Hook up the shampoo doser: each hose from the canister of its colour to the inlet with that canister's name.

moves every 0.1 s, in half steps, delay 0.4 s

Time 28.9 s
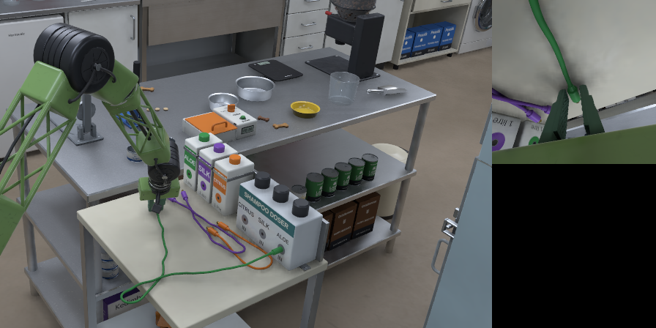C529 R454763635488591539405500470021e421615551

hold
hold
hold
hold
hold
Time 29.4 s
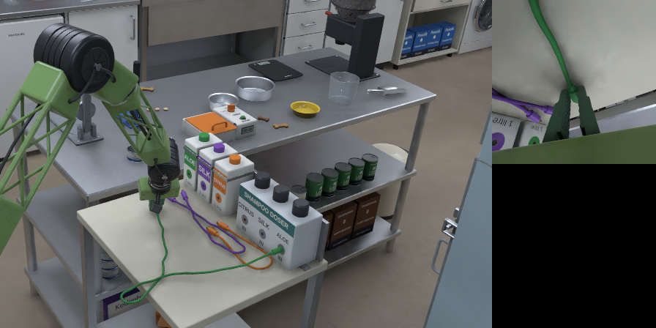C529 R454763635488591540405500470014e421615551

R501480508500502500500
R505462518498506499500
R508458523497520498500
R511468522494534498500
R511476522496540499500
R509482521496540499500
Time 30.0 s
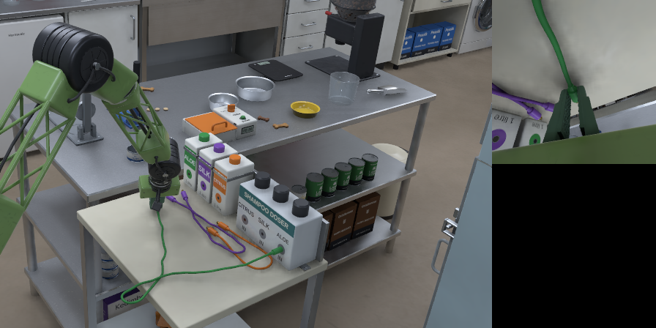C529 R454760636488591540404500471013e420615550

R511488520496538499500
R509490521497538500500
R511492522497538500500
R513496524497538500500
R510496524500538500500
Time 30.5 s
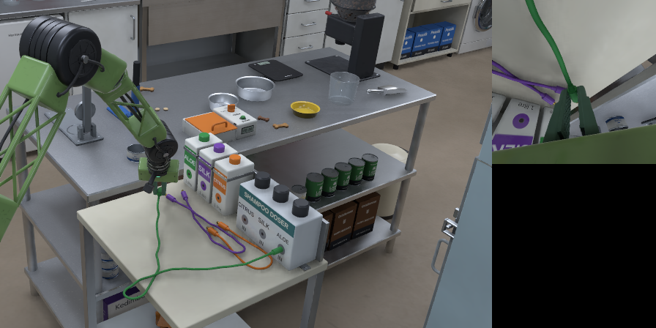C529 R457753642501593537400500503013e414612550

R510496524501538498500
R510496524501538498500
R512496525503538500500
R512496525504538498500
R513498524505538496500
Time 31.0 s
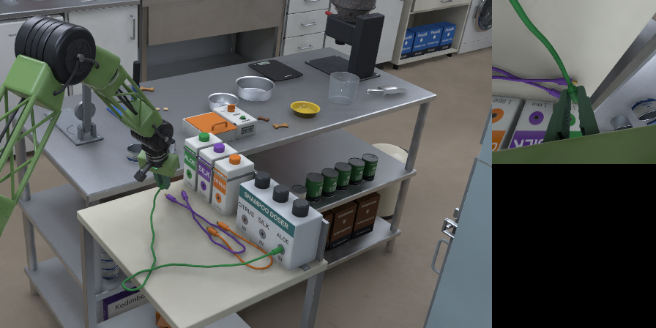C529 R460752648513594533407500538013e410613554

R514498522505538496500
R517500524505536496500
R521504529503528495500
R526508533502518497500
R528512527501510498500
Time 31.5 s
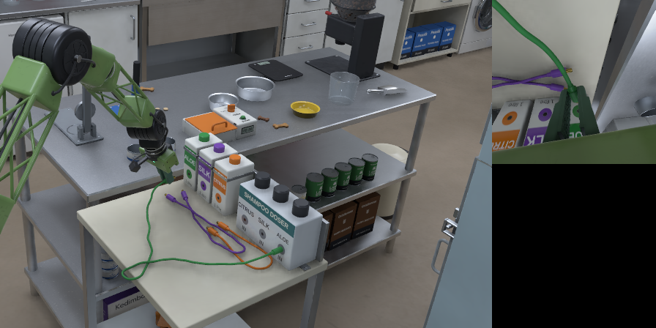C529 R463751655526592528426500567013e408615559

R523510519
R513506509
hold
hold
hold
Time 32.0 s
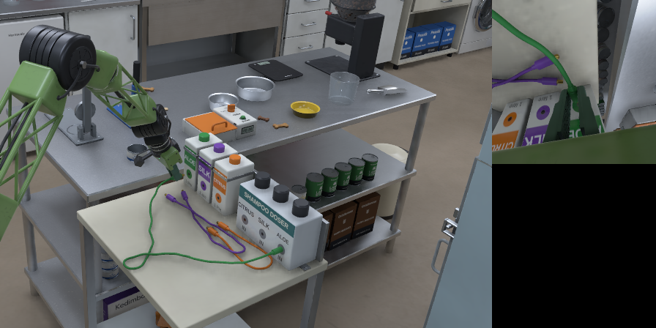C529 R469752662534591525440500580013e408621566

hold
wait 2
R505500506
R511502512
R514502512
R513500509
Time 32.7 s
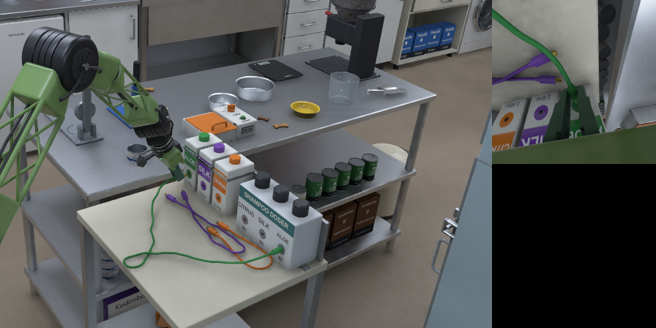C529 R470753663534591525440500580013e409623566

R515500510
R518500515
R522500518501498498500
R527500521505498496500
R522500518
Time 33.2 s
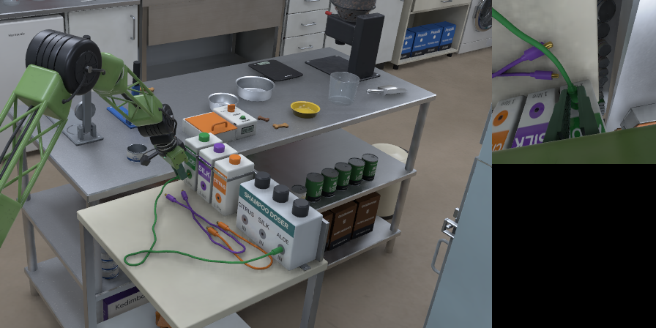C529 R473753665534591525440500580013e411624568

hold
R519500518
hold
R517500517
R510500510503500495500
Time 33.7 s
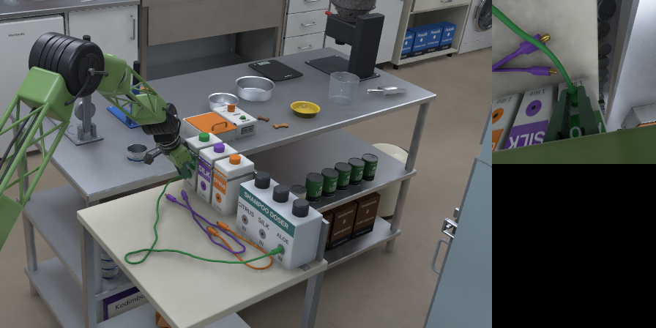C529 R475753666532591524440500580013e412626569

R502500504502500497500
R498500499
R495502497
R496502495500500500500
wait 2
R497500498499502502520
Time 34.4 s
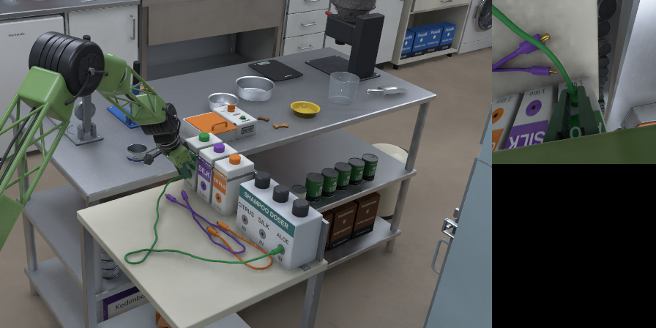C529 R475753667533591525440500580013e412626568

hold
R498500499
R500500500
R500496500
R497488498
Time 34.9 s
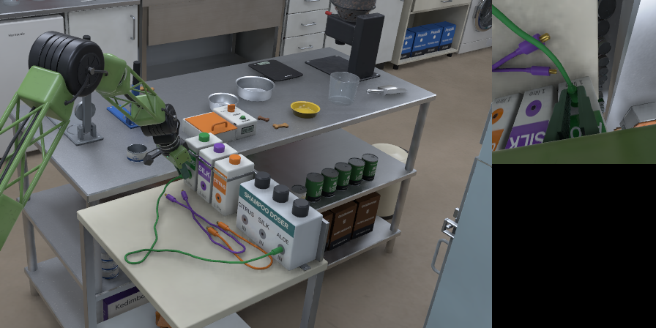C529 R475753666533591525440500580014e412625568

R491472491
R488458486500496500503
R487460484500484500500
R491474481500474500500
R494488484500466500500
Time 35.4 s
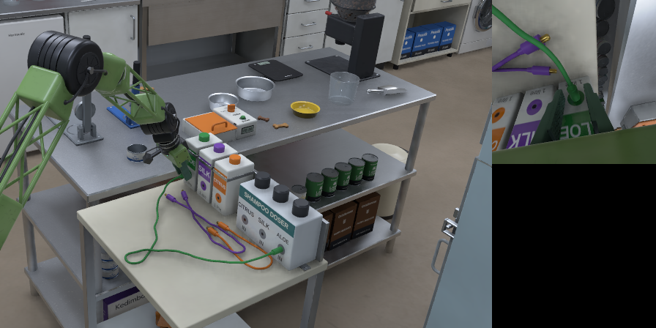C529 R474752666533591525440500580034e411625568

R496494488500462500500
R497498490500462500500
R497500490500462500500
R496500488500462500500
R498502489500462500503
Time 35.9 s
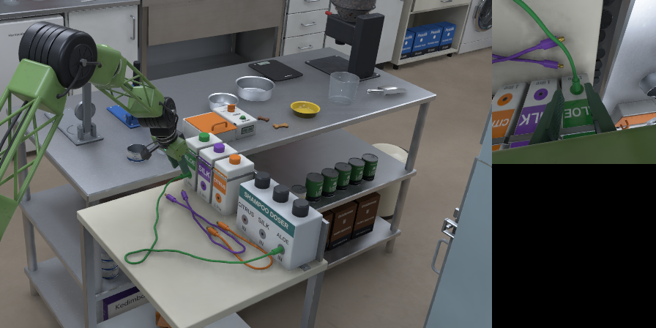C529 R471744662528591530427500568037e410618560

R496502488499462502503
R496502488499462502500
R496504488500462500500
R496504485500458500500
R494504484500452500500
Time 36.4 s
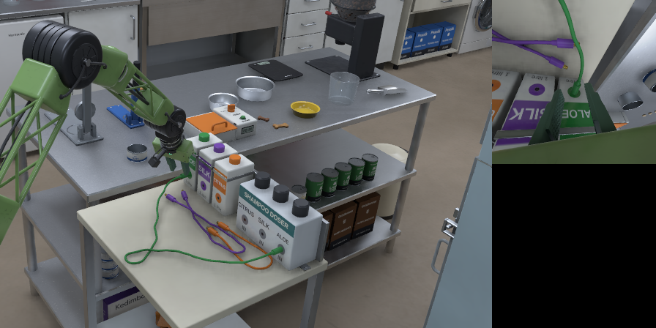C529 R471744659516591538408500538037e414616556

R495506482500450500500
R495506479500446500500
R495506479500442500500
R496506478500442500500
R497508476499444502500
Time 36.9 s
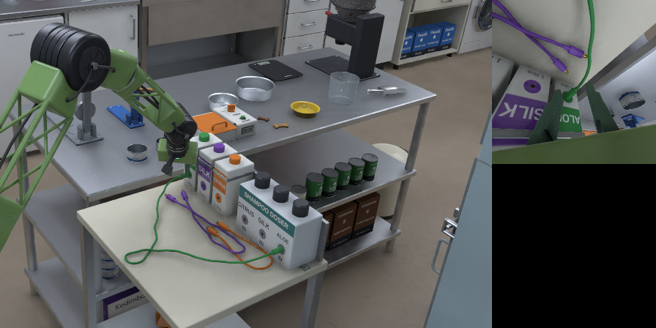C529 R469744655500591541400500500040e419616553

R496506475499446502500
R498506474500454500500
R498506474500468500500
R501506481500482500500
hold
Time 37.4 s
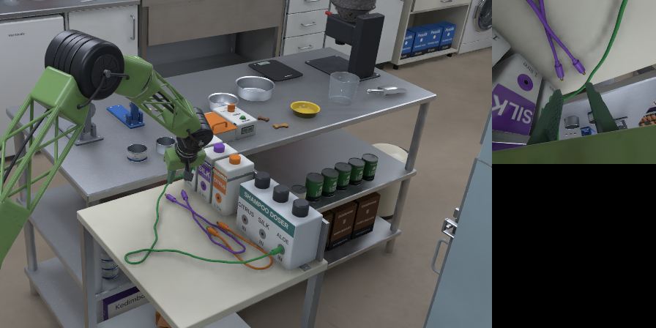C529 R468746649479591536414500450040e426619552

R500500497500498500500
hold
R500500500
hold
hold
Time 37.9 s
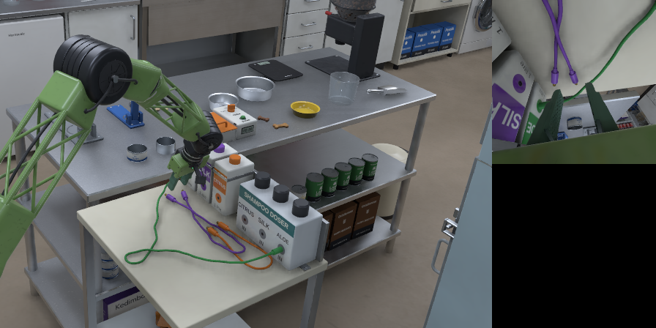C529 R468747644471591529430500429040e430621552

R493524507500500500494
R487548515500500500486
R485562518
R482558515500498500500
R486546512
R491530509
R496512502
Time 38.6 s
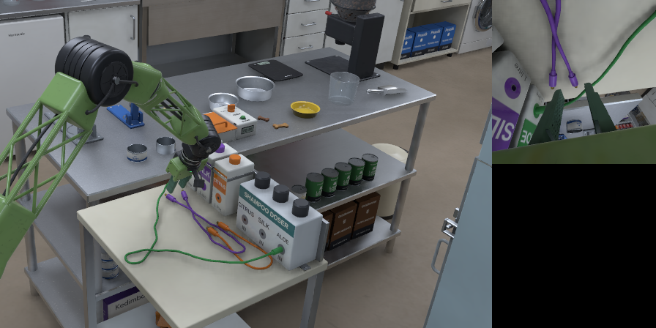C529 R467753646470591529430500429031e430624555

R499504502
hold
R500500500500500500495
hold
R500502500500500500478
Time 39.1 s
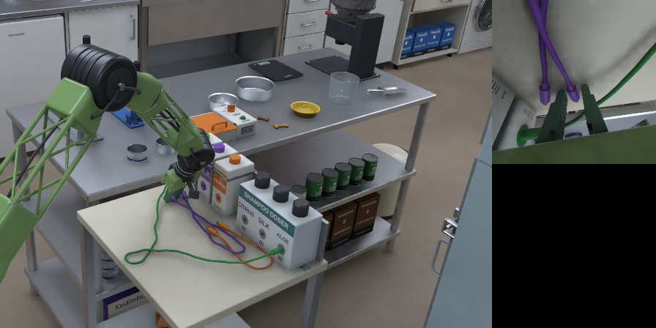C529 R463763648470591529431500428026e431629560

hold
hold
hold
hold
hold
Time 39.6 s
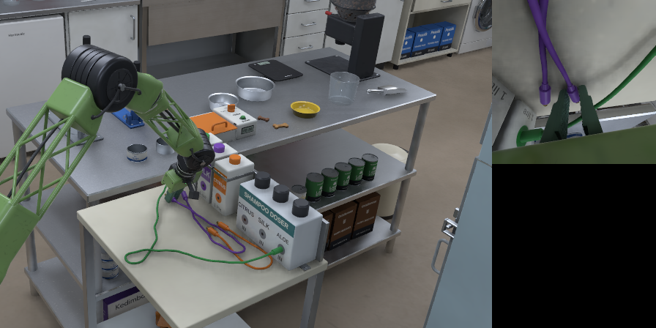C529 R463763648470591529431500428015e431629560

hold
hold
R510480490
R519458477500504500500
R527428465500518500500
R528410464500532500500
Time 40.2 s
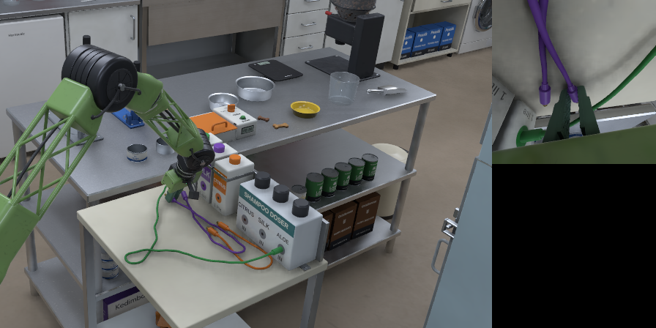C529 R463763648470591529431500428014e431629560

R522406469500542500500
R517412480498550499500
R515416486498554499500
R513416485500554500500
R514418483500554500500
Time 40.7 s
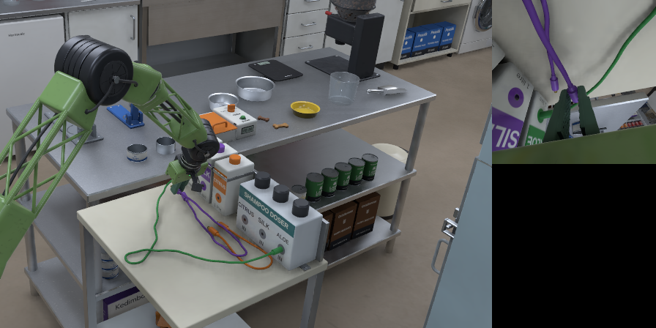C529 R469749642474591533422500438014e429620550

R514418480500556500500
R518420474500556500500
R525426464500554500500
R535438451500554500500
R541450441500554500500
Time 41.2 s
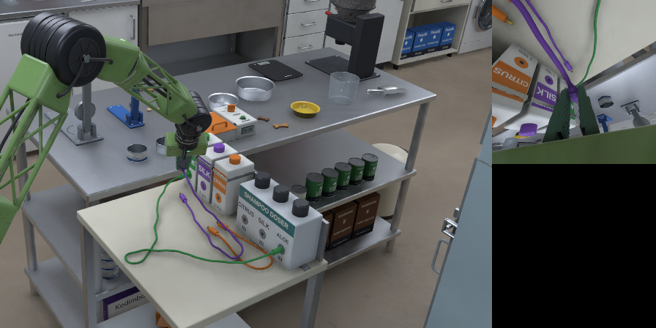C529 R473726637493591541402500483014e418604536

R547468433498554499500
R552486426498556499500
R553498425500556500500
R557510423500554500500
R560530418497546500500
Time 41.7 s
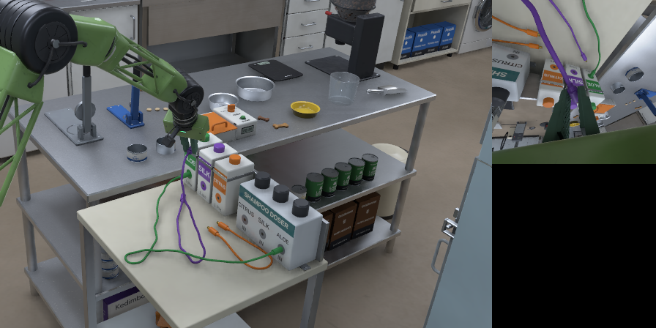C529 R481707626514591539406500534014e408594522

R566548417498536499500
R566572427500520500500
R560584439
R556594449
R554598455
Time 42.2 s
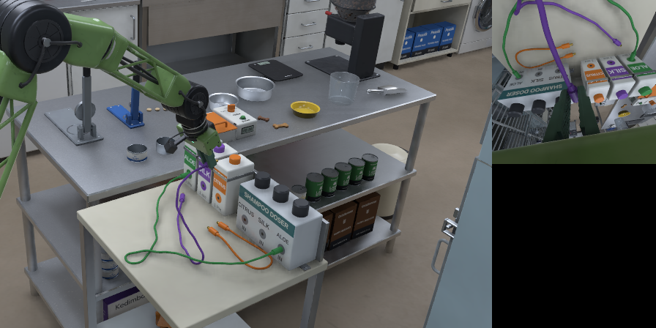C529 R496708605531591528433500574014e409591515

R556600466
R557598479
R550580499
R540558513
R526540518
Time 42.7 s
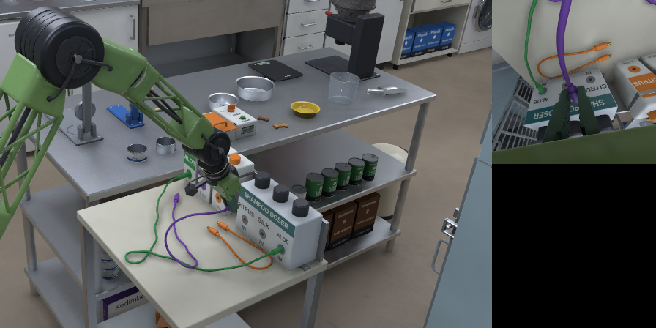C529 R512731588533591525440500580014e425598516

R518530515
R510514510
hold
hold
hold
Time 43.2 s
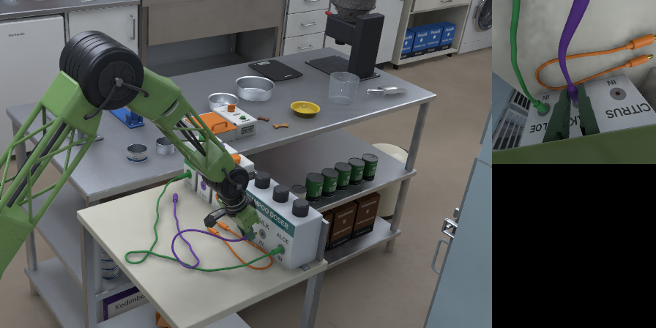C529 R524751588533591525440500580014e441610523

hold
R507498505
R511498508
R513500509
R515500510
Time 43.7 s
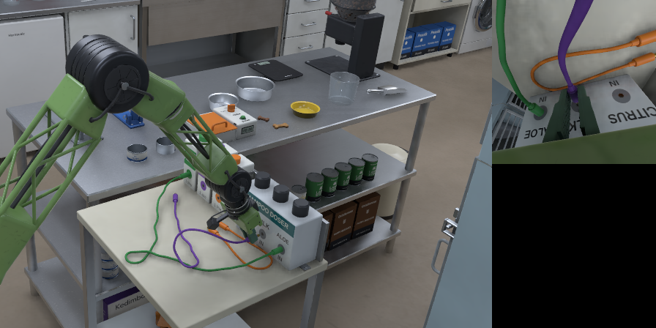C529 R526753589533591525440500580014e442611524

R515500513
R518500515
R523500519502500497500
R528498520505500493500
R528500520
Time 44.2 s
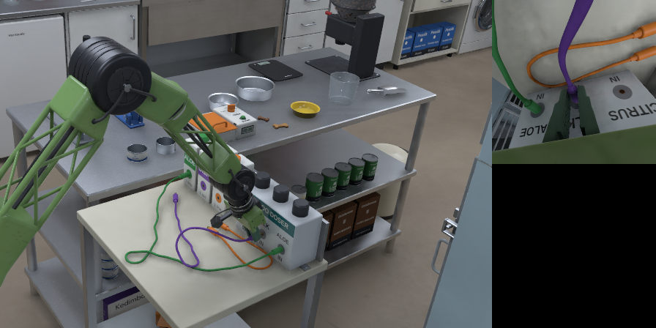C529 R528753591533591525440500580014e444613525

hold
hold
R511498508503500495500
R503498502502500497500
R498498499
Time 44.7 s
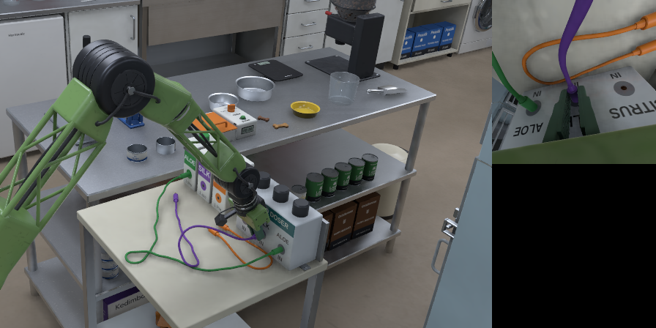C529 R530753593532592524440500580014e445615527

R495498497501500498500
hold
hold
R495498497500502500520
R497498498
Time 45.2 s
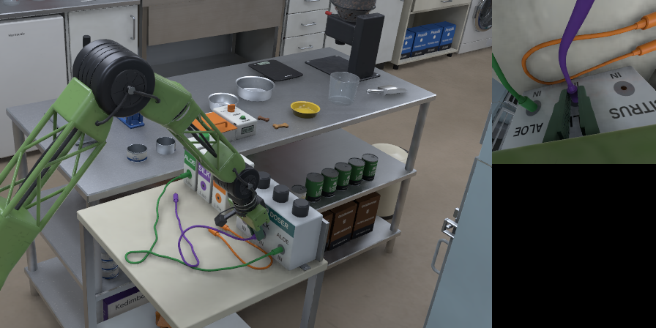C529 R531753593533591525440500580014e445614526

hold
R502500501
R500494500
R497486498
R489470495
R481456496499498502500
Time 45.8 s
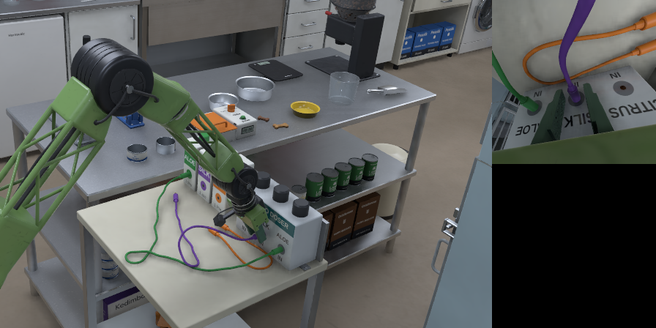C529 R530753592533591525441500580034e444614526

R462450512500492500500
R443460536500484500503
R430474554500470500500
R428488564500460500500
R424496569500454500500
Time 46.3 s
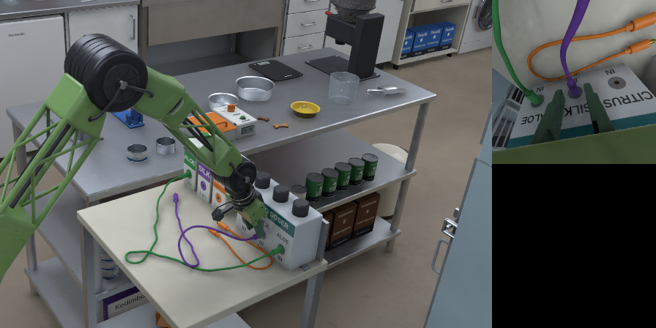C529 R528746592533591524440500580034e440610524

R422498572502452501500
R420500571502450501500
R415508575500446500500
R411512577500444500503
R410516579502444501500
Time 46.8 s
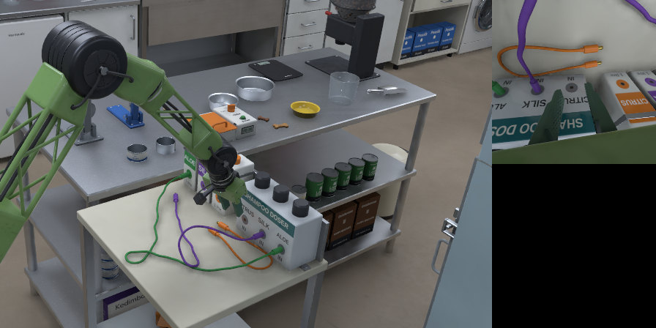C529 R510740606525591533419501559037e431606527

R411522577502446501500
R414524574502452501500
R425522565502462501500
R447516548500478500500
R468510529
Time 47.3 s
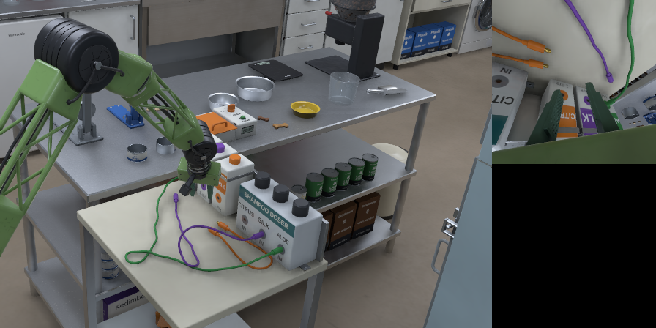C529 R486742627506591541401500513040e425608536

R484504513
hold
hold
hold
hold
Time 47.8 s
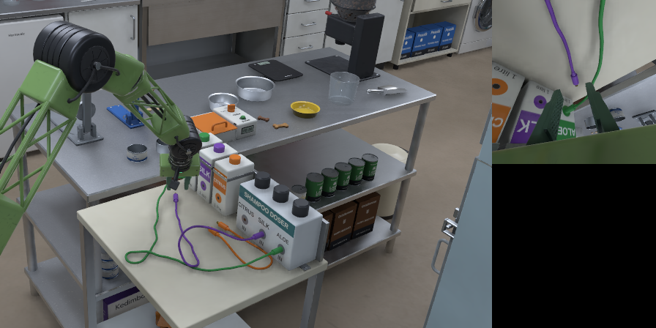C529 R469747642494591541401500484040e421613546

R500522510499502502493
R499546522499504502486
R499564529500504500500
R498558528501504498500
R499546522
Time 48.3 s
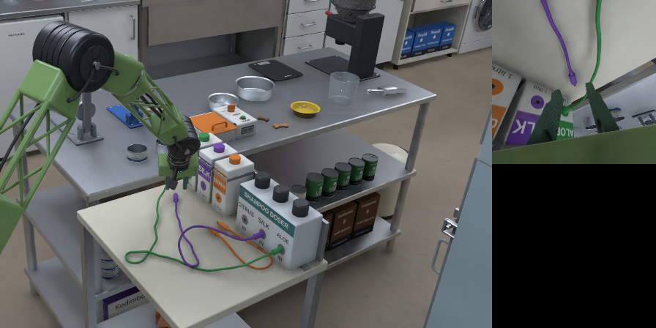C529 R468748642494591541401500485040e421613547

R500530514
R499512504
hold
hold
R500500500502500501495
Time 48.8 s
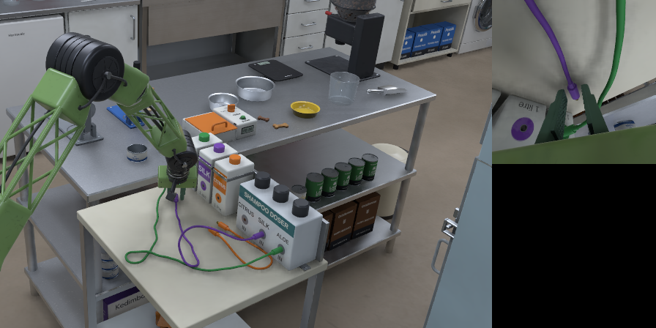C529 R468762649495591541401500488026e425621556

hold
R502500501
hold
hold
R500500500500500500479
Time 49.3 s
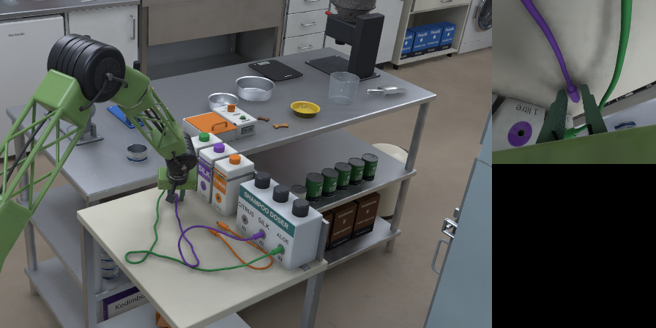C529 R468763649495591542401500488021e425623557

hold
R500502500
hold
hold
hold
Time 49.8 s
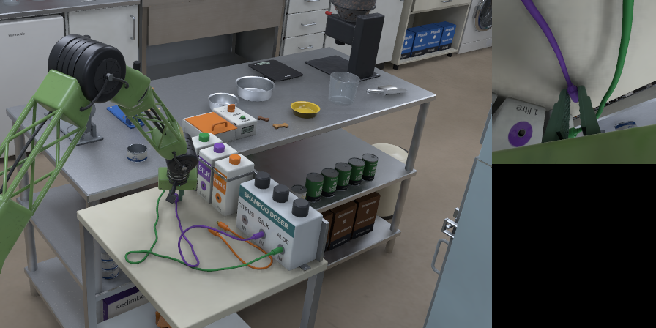C529 R468763650495591542401500488015e425623557

hold
hold
R501484498497502500500
R503468495497508500500
R506466495496520499500
R508480496494532498500
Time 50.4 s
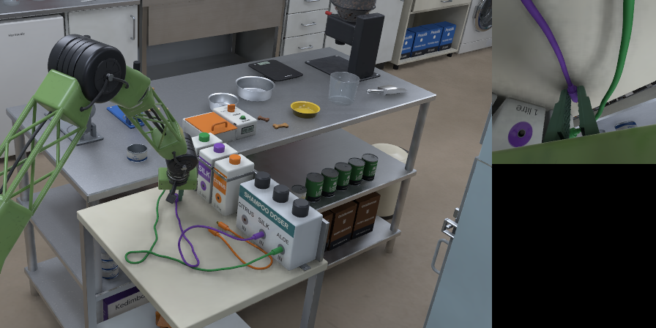C529 R468763650495591542401500488013e425623557

R507488497493538500500
R508486496494538501500
R509488494496538499500
R510490492497540500500
R510490492499542502500
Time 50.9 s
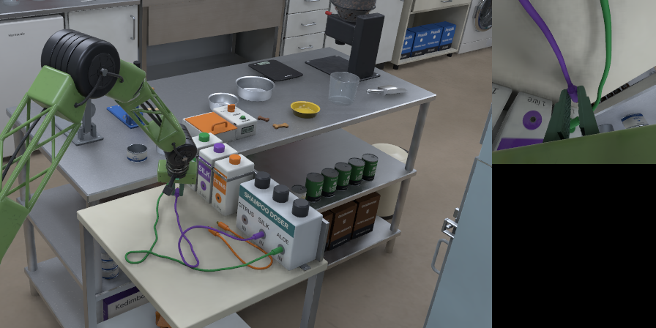C529 R469758649500592539400500502013e422619555

R511492491500540500500
R510492492501538498500
R510492492502538497500
R513496492504538498500
R513494492505536496500
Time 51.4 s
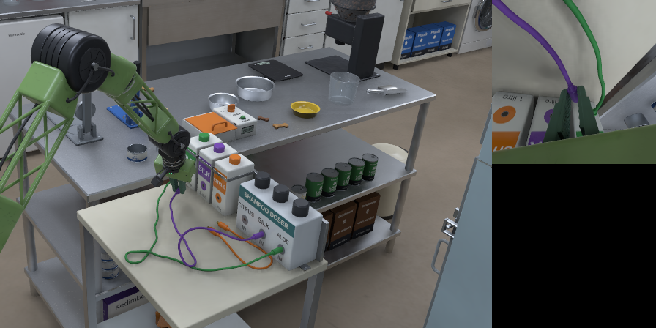C529 R472754647513593533408499538013e418617554

R515496493503534495500
R518496498503530495500
R525500503502524497500
R527502510501516498500
R527504517
